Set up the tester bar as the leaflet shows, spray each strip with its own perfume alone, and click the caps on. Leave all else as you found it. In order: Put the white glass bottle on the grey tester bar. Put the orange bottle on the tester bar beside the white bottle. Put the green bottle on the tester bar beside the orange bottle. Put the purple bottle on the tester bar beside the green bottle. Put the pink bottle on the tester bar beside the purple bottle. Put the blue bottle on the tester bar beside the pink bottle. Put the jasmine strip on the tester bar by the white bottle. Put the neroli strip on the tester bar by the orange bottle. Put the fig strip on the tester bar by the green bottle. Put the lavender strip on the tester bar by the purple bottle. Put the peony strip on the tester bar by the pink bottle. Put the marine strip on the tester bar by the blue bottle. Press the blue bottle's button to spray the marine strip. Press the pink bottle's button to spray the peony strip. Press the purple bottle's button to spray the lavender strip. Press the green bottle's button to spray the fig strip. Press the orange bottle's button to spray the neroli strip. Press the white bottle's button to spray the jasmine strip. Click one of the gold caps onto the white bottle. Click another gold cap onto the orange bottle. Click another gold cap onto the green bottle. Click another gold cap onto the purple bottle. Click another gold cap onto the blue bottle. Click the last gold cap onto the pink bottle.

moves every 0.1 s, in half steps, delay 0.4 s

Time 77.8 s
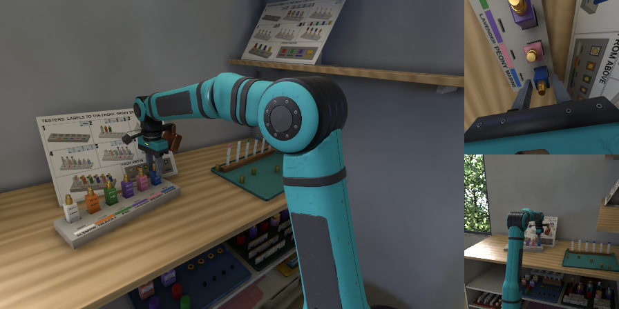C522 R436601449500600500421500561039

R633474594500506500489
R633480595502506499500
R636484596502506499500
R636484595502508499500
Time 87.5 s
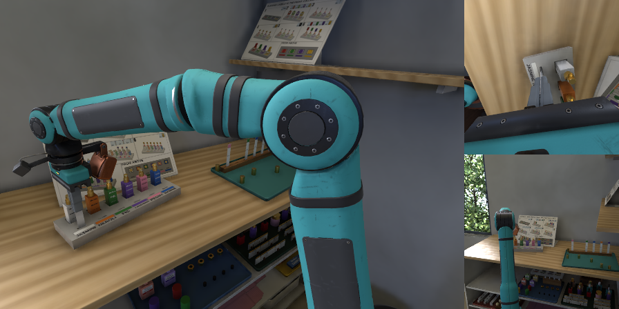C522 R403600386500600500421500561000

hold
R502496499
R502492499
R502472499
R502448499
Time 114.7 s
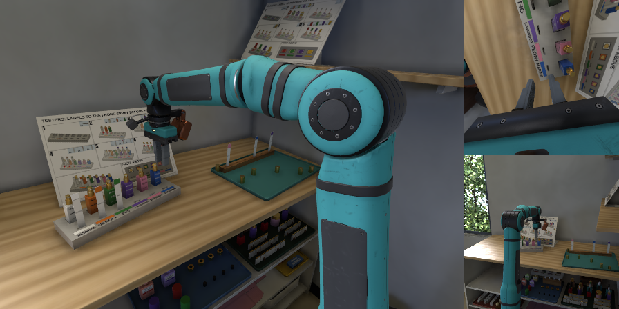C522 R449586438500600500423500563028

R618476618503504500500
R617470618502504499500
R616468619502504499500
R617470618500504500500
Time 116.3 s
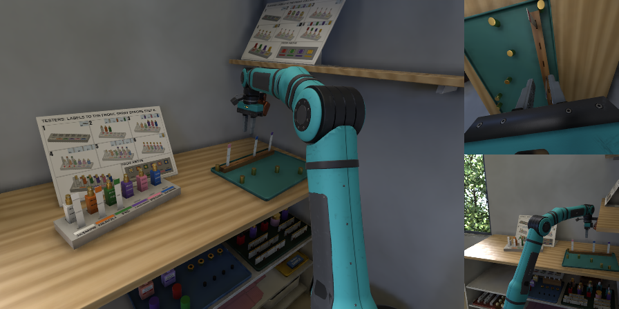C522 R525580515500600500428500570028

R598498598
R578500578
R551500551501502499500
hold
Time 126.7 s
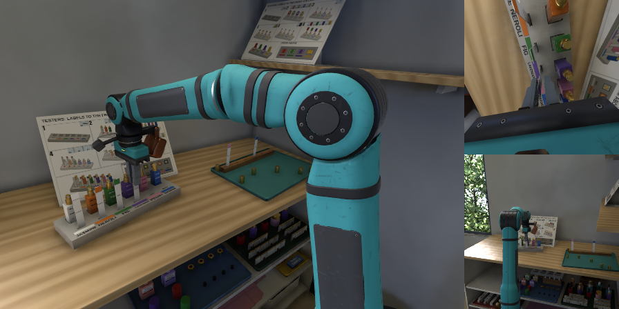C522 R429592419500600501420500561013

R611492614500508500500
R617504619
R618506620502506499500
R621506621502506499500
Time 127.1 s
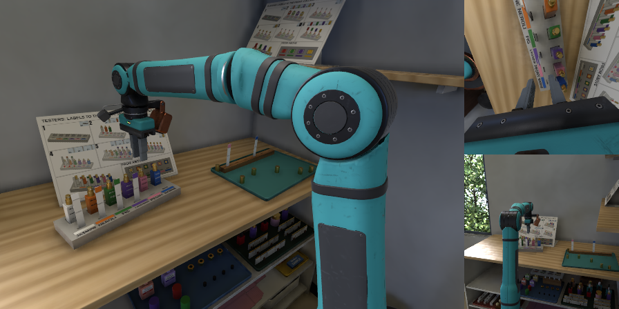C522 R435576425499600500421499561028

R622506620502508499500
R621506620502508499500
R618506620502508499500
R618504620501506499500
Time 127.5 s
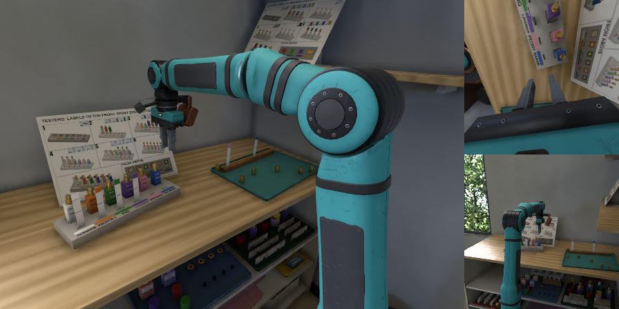C522 R453575444499600500423500564028

R618504620501506499500
R618508620501506499500
R616512616501508499500
R606522607
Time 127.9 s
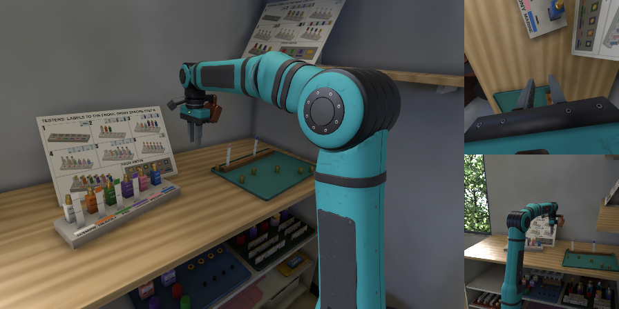C522 R472576464499600500426500568028

R577532578501504499500
R545540545
R517530517
R506516503
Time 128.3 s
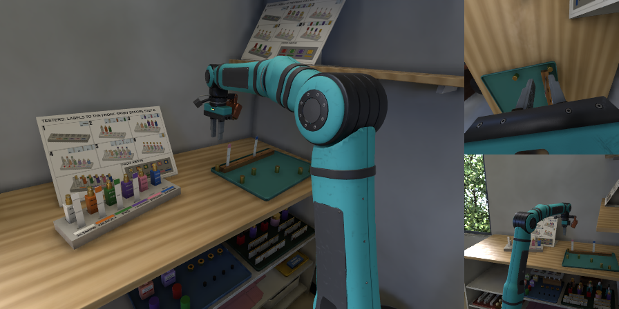C522 R491578484499600500429500570028

hold
hold
hold
hold
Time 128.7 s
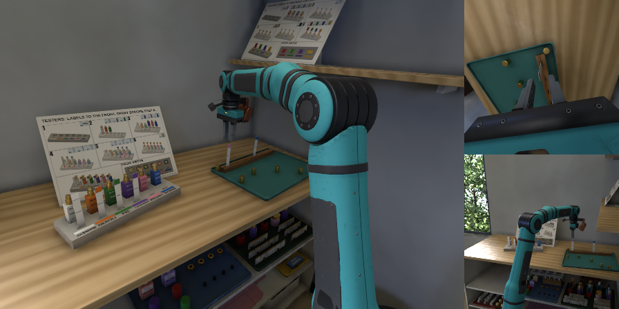C522 R502584494500600500430500571028

hold
R499498499
R497498497
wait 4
R501512499500502500500
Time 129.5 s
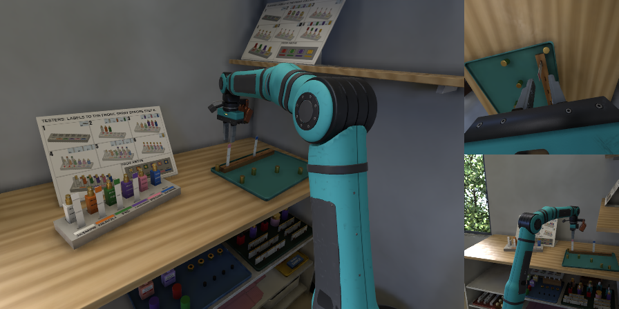C522 R502584494500600500430500571028

R501528499
R500556500
R500576500
R500574500
R500560497500500500488
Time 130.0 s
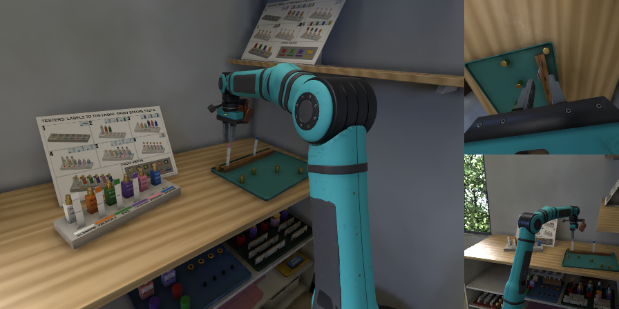C522 R501584494500600500430500572028

R501532496
hold
hold
R501498499500500500484
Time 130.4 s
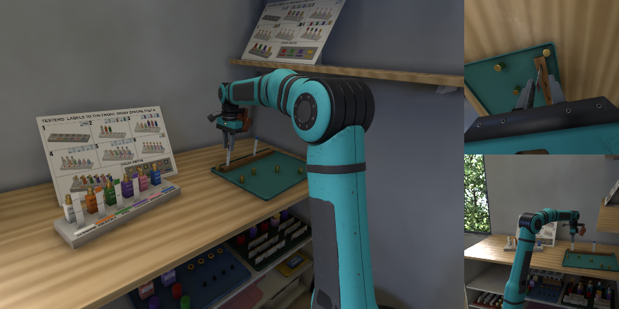C522 R501596495500600500431500572028

hold
R501494499
R501480499
R500458497
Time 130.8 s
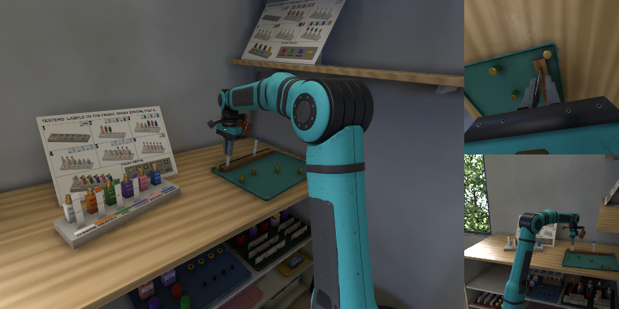C522 R501600494500600500431500572006

R500418497
R496386496
R480372478
R457384456500498500500
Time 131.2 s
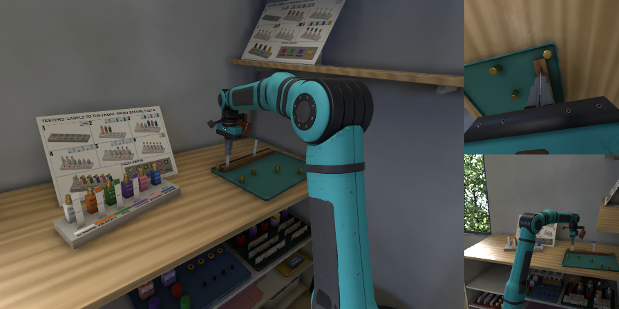C522 R501599494500600500431500572000

R428426425500494500500
R405466403500492500500
R392498388499492501500
R386510382499492501500
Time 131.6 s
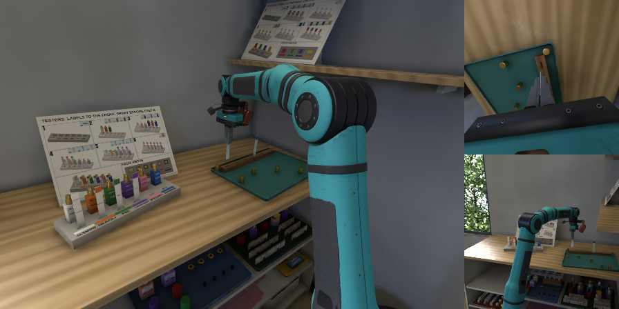C522 R501584494500600500431500572000

R385510381499492501500
R384510381499492501500
R384510381500492500500
R387512381499492501500
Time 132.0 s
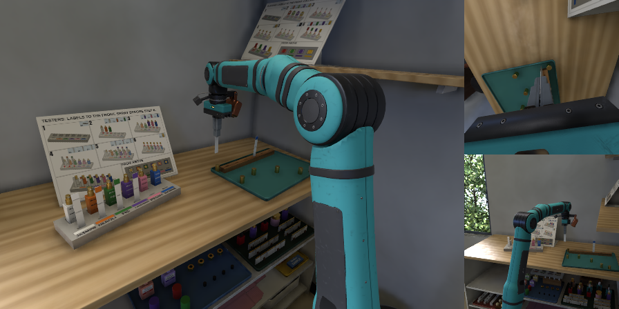C522 R484576478500600500428500569000

R387512381499492501500
R387512381500492503500
R389512384500494503500
R397512393500494503500
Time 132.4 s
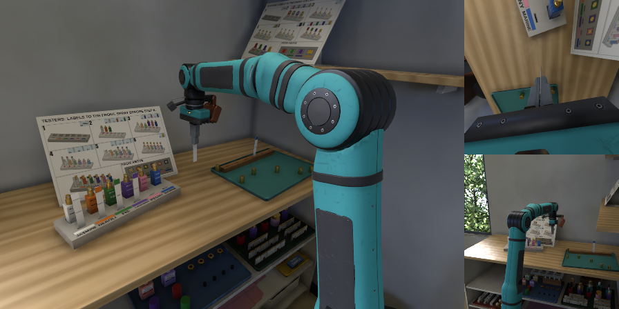C522 R465578458501600500425500566000

R421520418498496501500
R449524446498496501500
R476520473
hold
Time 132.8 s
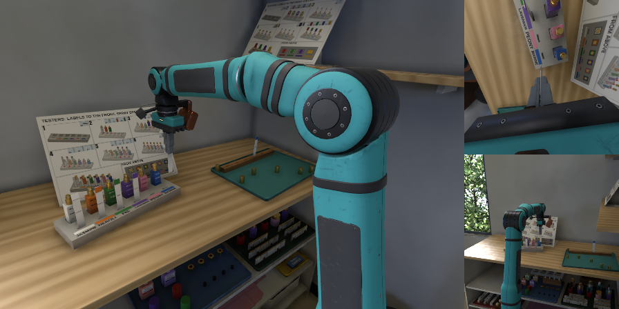C522 R449580441500600501422500563000

hold
hold
hold
hold
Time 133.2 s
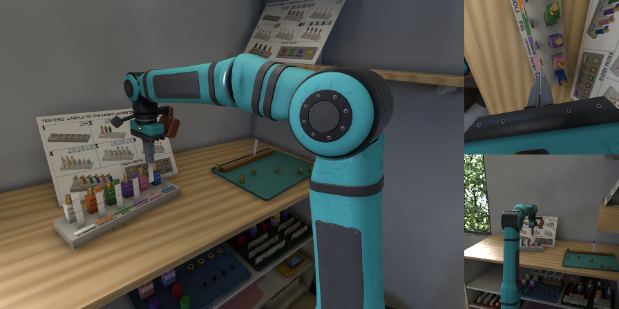C522 R438583430500600500421500561000

hold
hold
R504496499
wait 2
R503508500
R503522500
R503540500502500499500
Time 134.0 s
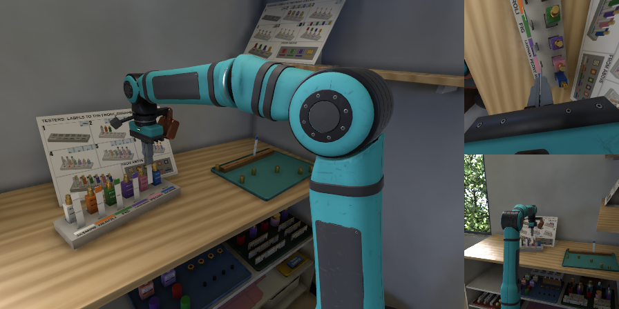C522 R438584430500600500421500561000

R504550499
R503548498
R503542498
R502536499
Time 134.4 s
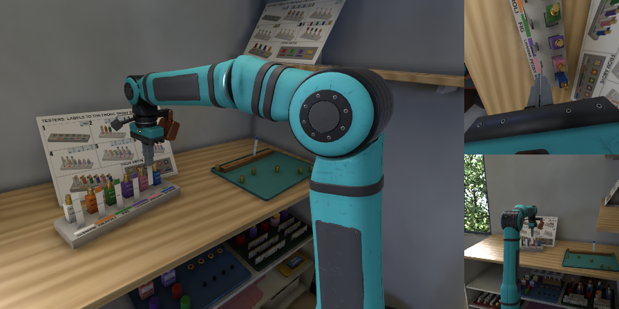C522 R438586430500600500421500561000

R503534500
R503530500
R503524500
R502512499
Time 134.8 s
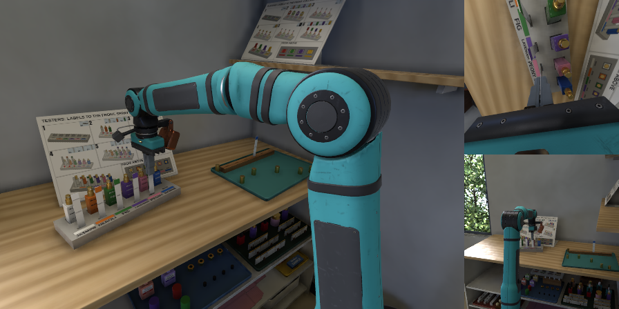C522 R438594430500600500421500561000

hold
hold
hold
R504498499500500500513
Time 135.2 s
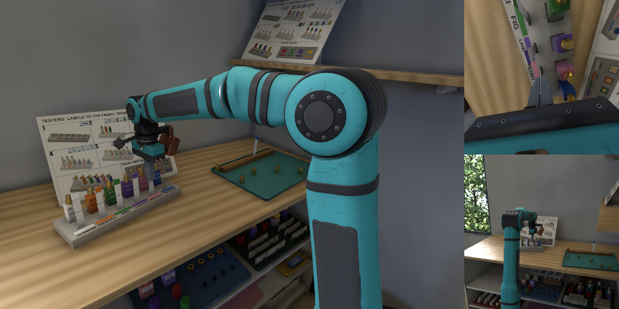C522 R438600430500600500421500561000

hold
hold
R502496499
R502492499
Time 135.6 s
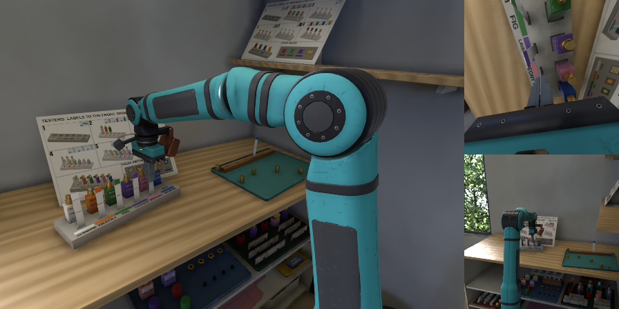C522 R438600430500600500421500561000

R502474499
R502452499
R502420499
R504402502500500500515
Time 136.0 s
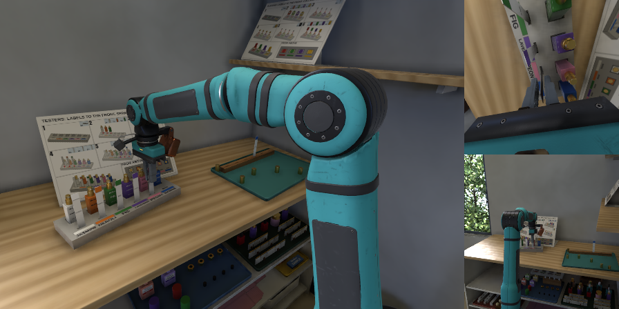C522 R438600430500600500421500561013

R518408514
R536430530
R559464553500502500500
R576494573
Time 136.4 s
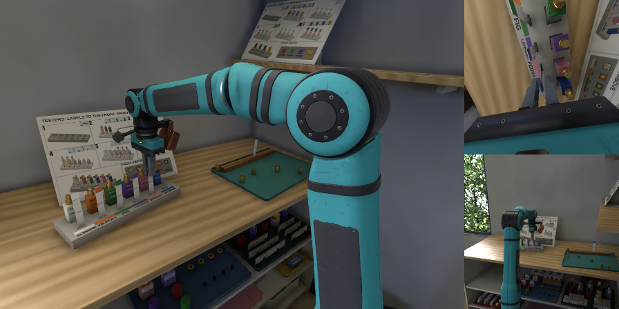C522 R438592430500600500421500561014

R591518589500504500500
R603532600500504500500
R610538607500506500500
R613538609
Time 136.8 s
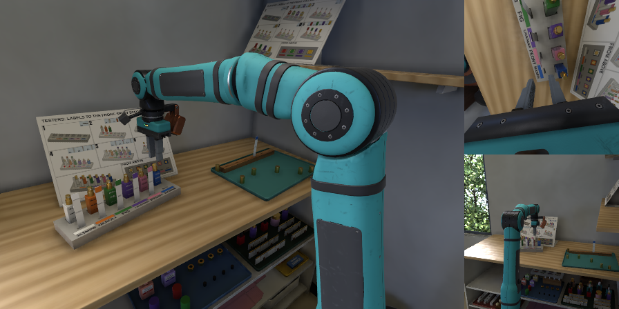C522 R443581436500600500421500561028

R615532610500506500500
R617526611
R617520613502506499500
R618514615502506499500
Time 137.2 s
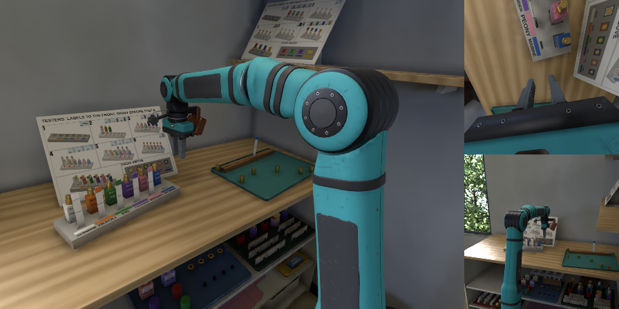C522 R462587455500600500423500564028

R619504614
R618496614502506499500
R618488612
R616480614503506500500
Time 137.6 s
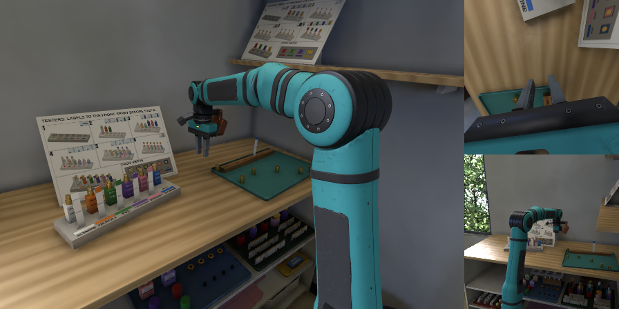C522 R479591471500600499424500565028

R615474611
R615468612501506499500
R614464610
R610462608501506499500
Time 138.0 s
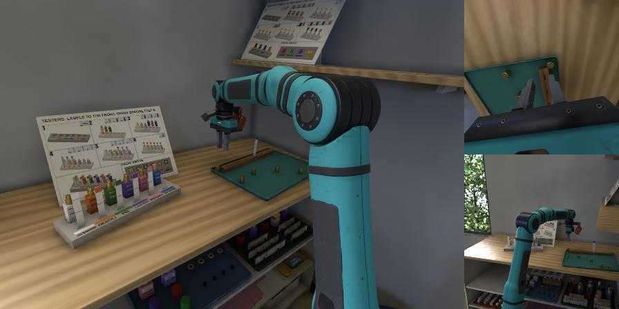C522 R500591492500600499427500568028

R600468598
R588478584501504499500
R571492568
R554502554501502499500
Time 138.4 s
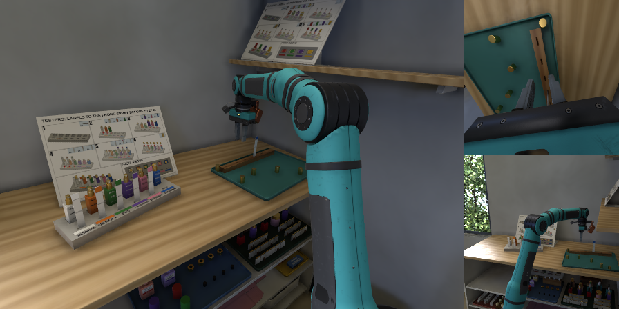C522 R517586509500600500428500570028

R533506532
R517502514
hold
R500496497
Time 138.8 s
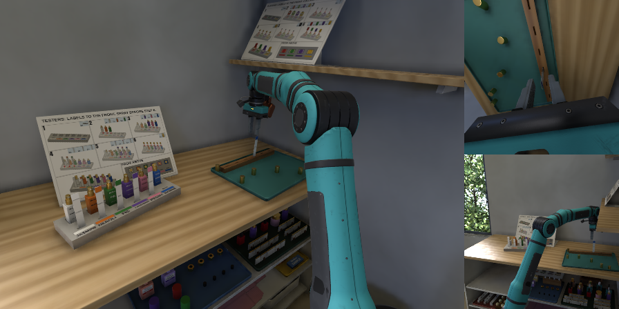C522 R532583524500600500430500571028

hold
hold
hold
hold
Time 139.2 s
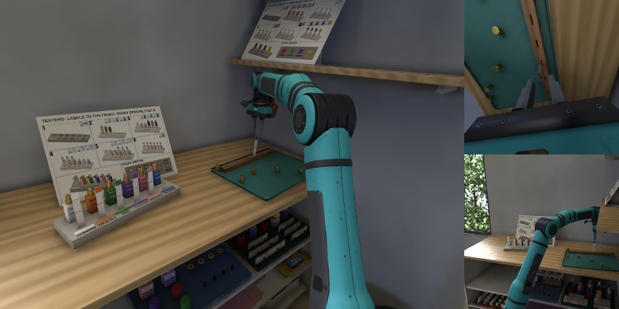C522 R534584526500600500430500572028

R497498497
R496498496
hold
R497496497
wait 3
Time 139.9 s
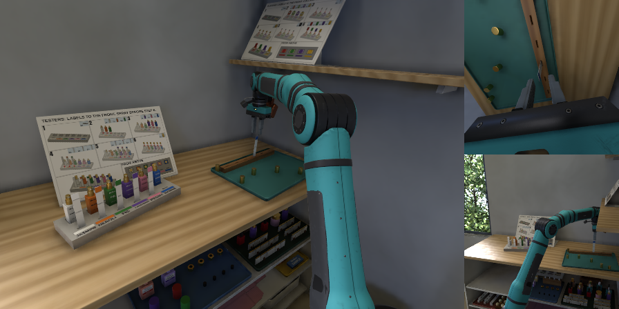C522 R534584526500600500430500571028

R499510499
R499528499499502501500
R499556499
R499576499
R500574497
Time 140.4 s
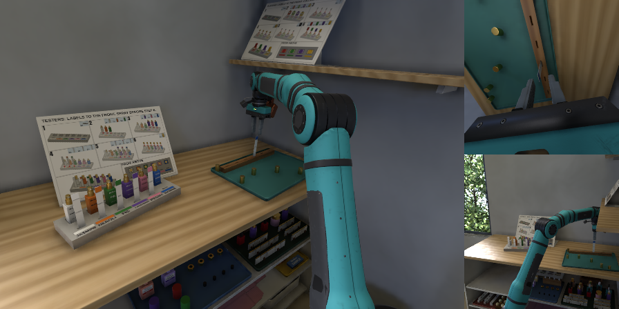C522 R534584526500600500430500571028

R500558497501500499488
R500532497
hold
hold
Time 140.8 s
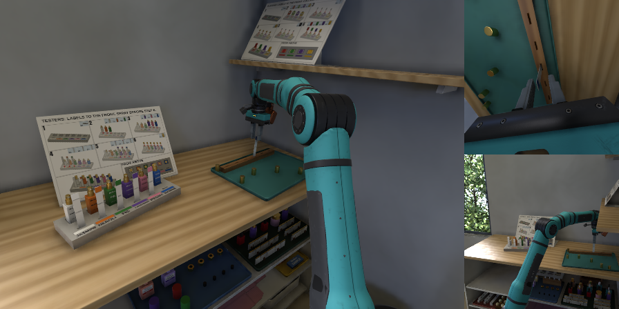C522 R534595526499600499431500572028

R499496499500500500484
hold
R499492499
R500474497
